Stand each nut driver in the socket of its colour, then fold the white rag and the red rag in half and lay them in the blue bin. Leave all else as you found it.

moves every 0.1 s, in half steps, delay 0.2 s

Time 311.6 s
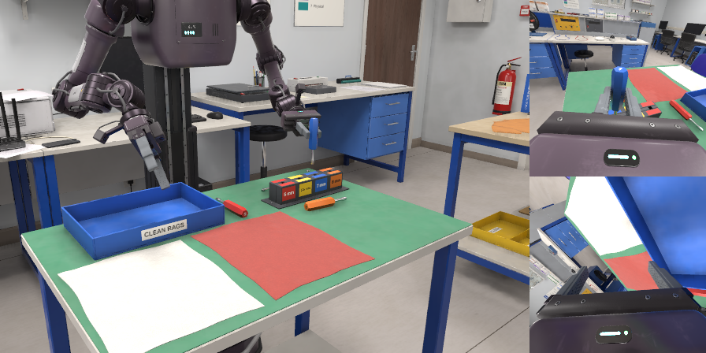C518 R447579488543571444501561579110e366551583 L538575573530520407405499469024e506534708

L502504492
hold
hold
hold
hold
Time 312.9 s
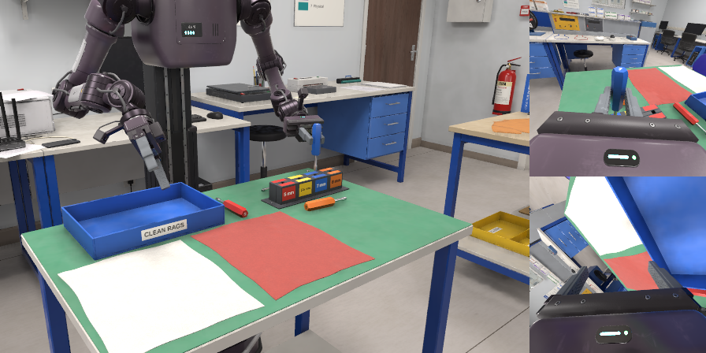C518 R447579488543571444501561579110e366551584 L539577570530521407405500469024e506537705

L497520499
L498528501
L498536501
L498542501
L498540501
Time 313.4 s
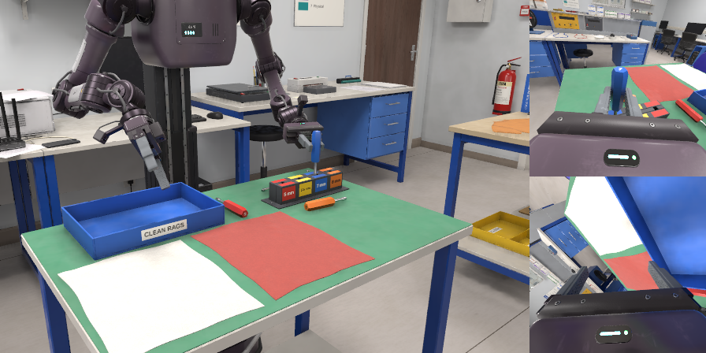C518 R447579488543571444501561579110e366551584 L539584570530521407405500469024e505540703

L498530501
L499520503
L499508503
hold
hold
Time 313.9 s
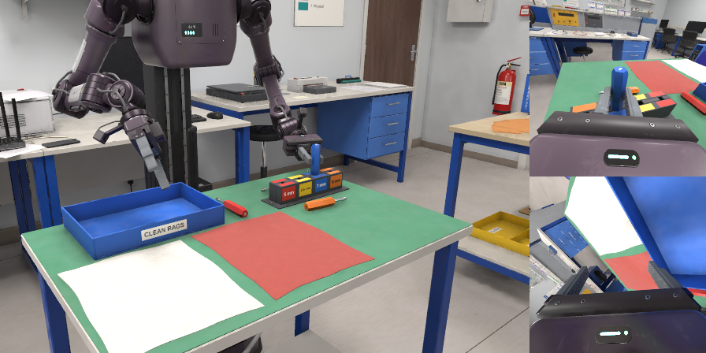C518 R447579488543571444501561579110e366551584 L539591570530520407405500469024e504542701

R503502512493492507493 L498500501500500500518
R507506522485482517476 L498500504
R513508533474470530500 L496492512
R518510544465460541460 L493484522
R521512551461454546471 L486474536
R522514553461454546470 L486466543
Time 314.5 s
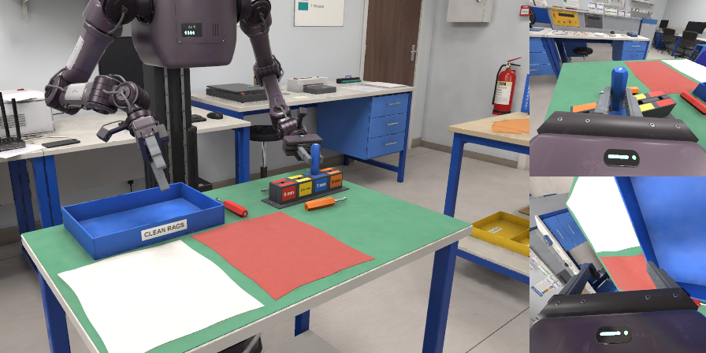C518 R450581493541570441477570568090e355544580 L539590571530520407405500469033e503540703

R524516554462454548500 L488470535
R528518551466456550493 L493478524
R540524548481460550500 L496488512500500500500
R554530550493462551500e569540455
R565534553503466551500e590548455
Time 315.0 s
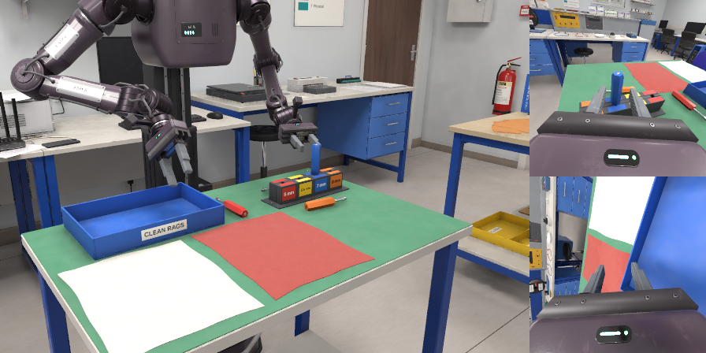C518 R457585507536568436425562523048e353537561 L536583580530521407405500469042e503533710

R569534552511468551500
R562526548516464548500
R551520543520460540500
R536516538526458531500
R525514534530458526500
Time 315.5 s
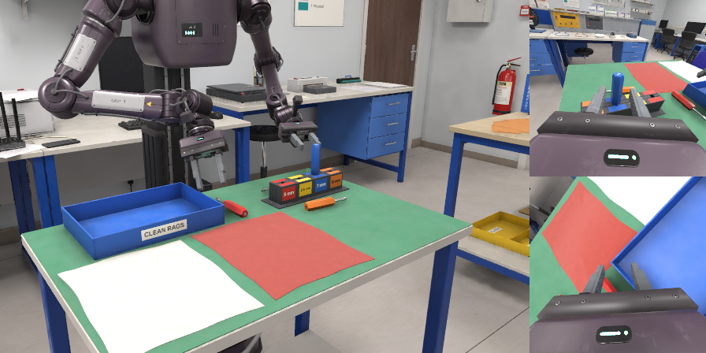C518 R474594520520585451402520495048e377550557 L536583579530521407405500469042e503533710

R519512531531456525500
R519510528531456525500
R520510525530456523500
R517508522526460521500
R511504519521468517500
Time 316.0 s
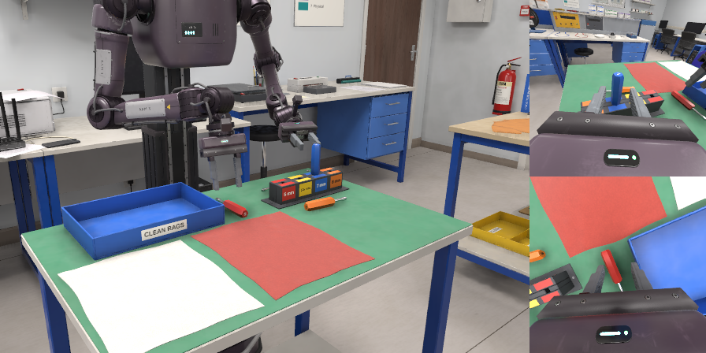C518 R481598528509598485409502458048e400560580 L536583580530521407405500469042e503533710

R505500514515478511500
R500500507508490504500
hold
R498500501500500500500
hold
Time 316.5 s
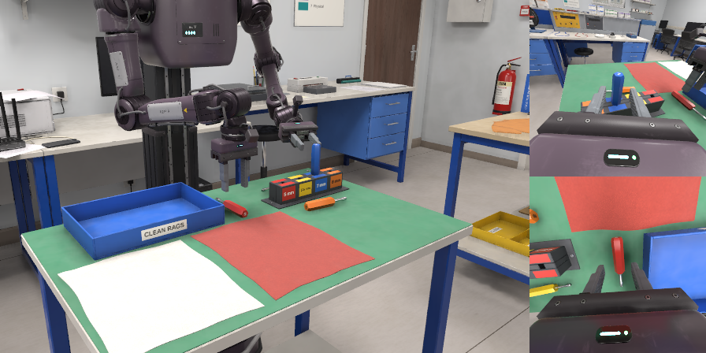C518 R484599532500600501421500439048e410560581 L536583580530521407405500469042e503533710

hold
R497498499
hold
R494498499
hold
R497498499
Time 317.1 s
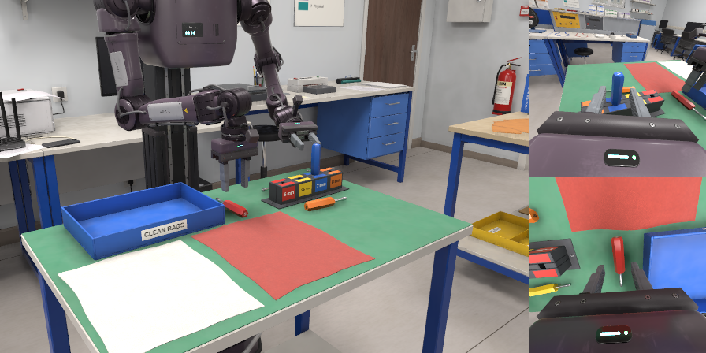C518 R484599532500600501421500439048e410560581 L536583580530521407405500469042e503533710

L497498499
hold
R498504501
R497514499
R496530498
R498546497497498499500
R499552498
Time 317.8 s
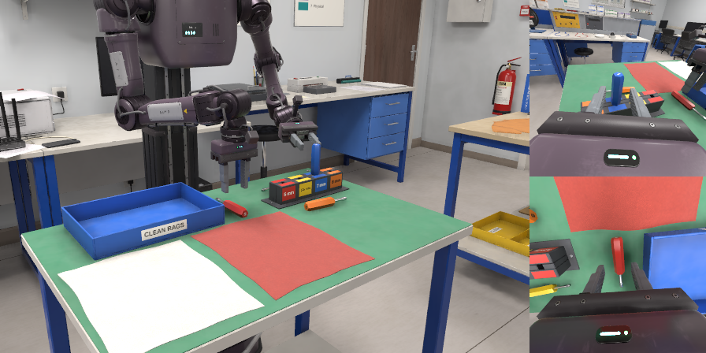C518 R484601532500600501421500439048e409560581 L536583580530521407405500469042e503533710

R498548501
R498536501
R497522499
R497510499
hold
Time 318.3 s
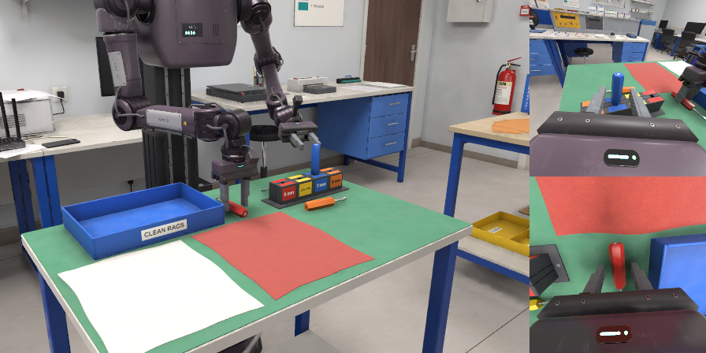C518 R484614532499600500421499438048e408560581 L536583580530521407405500469042e503533710

hold
R498498501502500499460
R498498501502500499460
R498500501500500500460
R497500499
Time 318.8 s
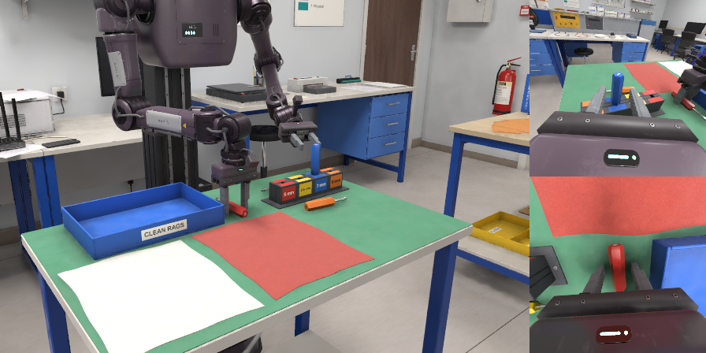C518 R484614532500600500421500438048e408560581 L536583580530521407405500469042e503533710

hold
hold
hold
R498498501500500500460
hold
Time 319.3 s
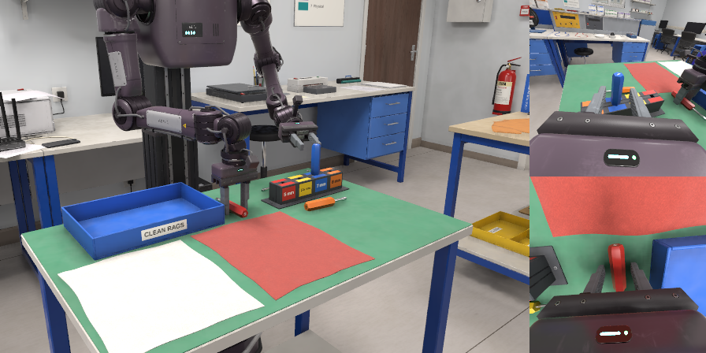C518 R484614531500600500421500438032e408560581 L536583580530521407405500469042e503533710

hold
hold
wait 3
R497484499
R498466501
R502450503495496496500
